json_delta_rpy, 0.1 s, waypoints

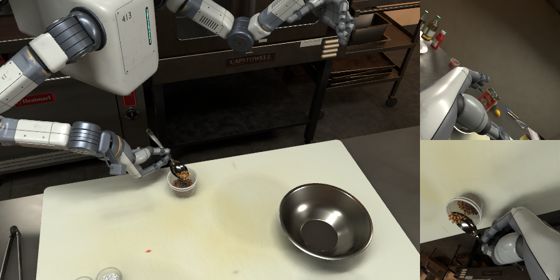R 285 -167 85, 40 90 -17, -5 -16 -99, 0, tips 15 39 124, 23 52 125, 6 52 125, -11 43 56, -22 42 51. L 530 82 392, -10 -99 -13, -99 12 -11, 96, tips 15 12 123, 21 -106 124, 4 -106 125, -13 -107 122, -28 -104 102. Camera 718 -714 785, -35 64 -69, 87 50 1

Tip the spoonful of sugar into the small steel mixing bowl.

{"right": {"position": {"x": -7.9, "y": -13.1, "z": 10.5}, "rotation": {"roll": -4.0, "pitch": -8.5, "yaw": 12.7}, "thumb": {"thumb_x": 2.0, "thumb_y": 16.8, "thumb_z": -6.8}, "index": {"index_x": -1.2, "index_y": -8.1, "index_z": -3.1}, "middle": {"middle_x": -0.2, "middle_y": -6.5, "middle_z": -3.8}, "ring": {"ring_x": -0.2, "ring_y": 0.2, "ring_z": -0.3}, "little": {"little_x": 0.8, "little_y": -0.9, "little_z": 1.6}}, "left": {"position": {"x": -0.1, "y": 0.1, "z": 0.1}}}
